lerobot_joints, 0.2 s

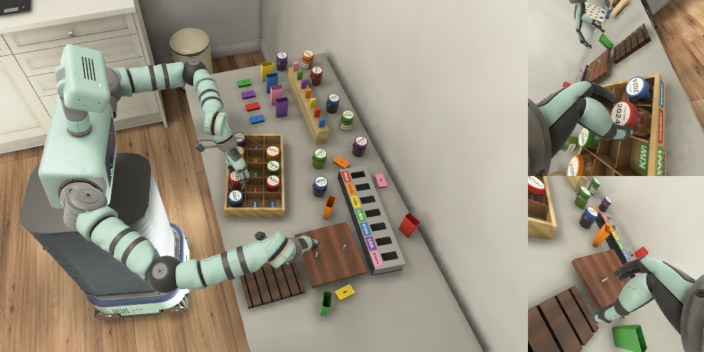R joints 78 64 -48 59 116 -78 0, 674 -359 983, 0 0 -100, 87 50 0, 72, tips 12 -3 105, 18 81 105, 3 82 105. L joints 87 37 -63 102 87 -78 56, 508 -48 951, 0 0 -100, -64 77 0, 39, tips 13 -11 105, 18 -64 105, 3 -61 106. Torso joints 199. Base. Camera 520 -878 2158, 5 56 -82, 100 -9 0
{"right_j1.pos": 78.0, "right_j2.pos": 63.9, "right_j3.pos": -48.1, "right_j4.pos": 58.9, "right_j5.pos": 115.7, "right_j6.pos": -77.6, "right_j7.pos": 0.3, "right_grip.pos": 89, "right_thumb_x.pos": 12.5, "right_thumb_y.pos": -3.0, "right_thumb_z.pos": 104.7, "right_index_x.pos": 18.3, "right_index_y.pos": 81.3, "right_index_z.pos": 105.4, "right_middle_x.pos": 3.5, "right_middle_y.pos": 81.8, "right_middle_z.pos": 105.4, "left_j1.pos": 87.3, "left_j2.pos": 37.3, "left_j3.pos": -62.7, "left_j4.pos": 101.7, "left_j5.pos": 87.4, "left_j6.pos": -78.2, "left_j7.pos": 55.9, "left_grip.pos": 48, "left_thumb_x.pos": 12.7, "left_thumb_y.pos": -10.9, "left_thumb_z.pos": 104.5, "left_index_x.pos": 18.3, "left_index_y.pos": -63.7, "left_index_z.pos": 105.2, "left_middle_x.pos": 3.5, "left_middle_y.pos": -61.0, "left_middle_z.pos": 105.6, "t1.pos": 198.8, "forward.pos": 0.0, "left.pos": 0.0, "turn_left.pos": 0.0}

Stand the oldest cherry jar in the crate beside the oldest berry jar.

{"right_j1.pos": 78.0, "right_j2.pos": 64.0, "right_j3.pos": -48.1, "right_j4.pos": 59.0, "right_j5.pos": 115.7, "right_j6.pos": -77.5, "right_j7.pos": 0.3, "right_grip.pos": 89, "right_thumb_x.pos": 12.5, "right_thumb_y.pos": -2.9, "right_thumb_z.pos": 104.7, "right_index_x.pos": 18.2, "right_index_y.pos": 81.5, "right_index_z.pos": 105.4, "right_middle_x.pos": 3.6, "right_middle_y.pos": 82.1, "right_middle_z.pos": 105.3, "left_j1.pos": 85.1, "left_j2.pos": 36.7, "left_j3.pos": -63.5, "left_j4.pos": 101.8, "left_j5.pos": 84.3, "left_j6.pos": -76.7, "left_j7.pos": 55.5, "left_grip.pos": 30, "left_thumb_x.pos": 14.3, "left_thumb_y.pos": -32.1, "left_thumb_z.pos": 100.5, "left_index_x.pos": 17.5, "left_index_y.pos": -49.2, "left_index_z.pos": 102.0, "left_middle_x.pos": 3.8, "left_middle_y.pos": -53.9, "left_middle_z.pos": 103.8, "t1.pos": 198.9, "forward.pos": 0.0, "left.pos": 0.1, "turn_left.pos": 0.0}
